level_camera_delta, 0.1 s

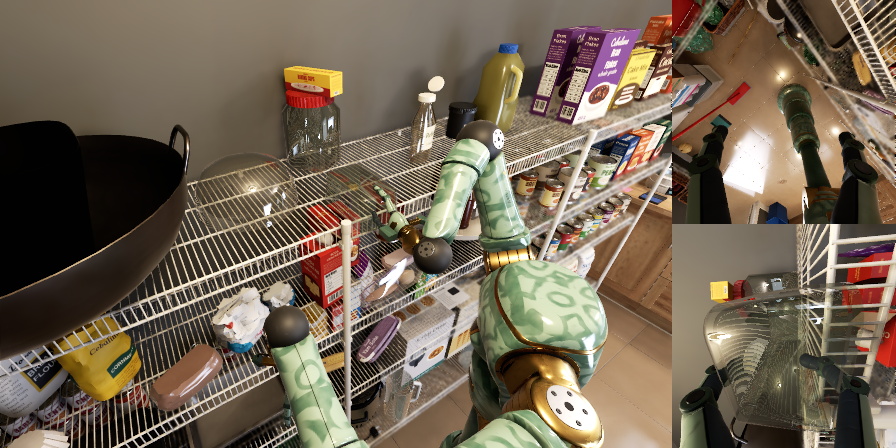R 73 381 606, -51 -6 86, -3 100 5, 51, tips 0 -45 96, 0 17 93. L -81 577 316, 0 100 0, 24 0 97, 83, tips 0 50 96, 0 -49 97. Camera 2122, -1 57 82, 100 2 0

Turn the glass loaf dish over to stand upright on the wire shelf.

R500500501499500500477t500538498i500466480 L500500501500500500500
